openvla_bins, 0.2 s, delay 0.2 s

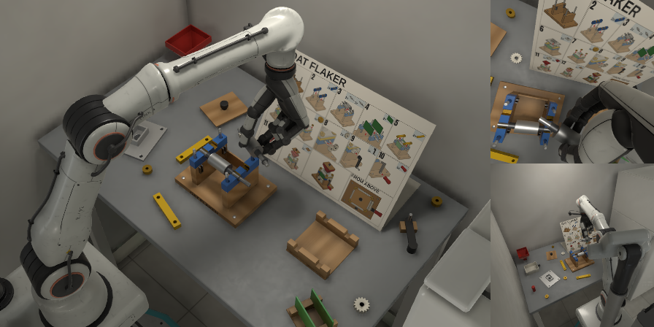R 20 -47 1363, -55 77 32, 72 25 64, 25, tips 21 43 176, 34 89 178, 9 90 177, -15 61 79, -31 59 72. Base. Camera 2101, -2 -63 -78

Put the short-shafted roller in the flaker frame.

113 124 147 127 101 121 20 128 128 128 128 128 128 128 128 128 128 128 128 128 128 128 128 128 128
